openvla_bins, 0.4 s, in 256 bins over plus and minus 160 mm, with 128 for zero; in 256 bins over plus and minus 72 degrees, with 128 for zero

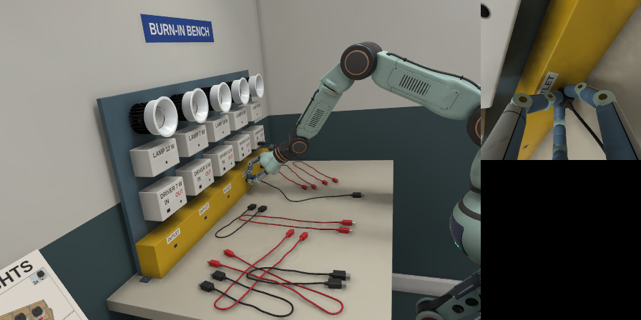R 39 68 1371, -68 54 50, 61 79 -3, 11, tips 0 -5 142, 16 5 145, -17 7 145. Base. Camera 1298, -13 -95 -27

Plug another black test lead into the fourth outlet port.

131 127 126 128 128 128 61 128 114 131 133 133 129 122 132 129 128 128 128
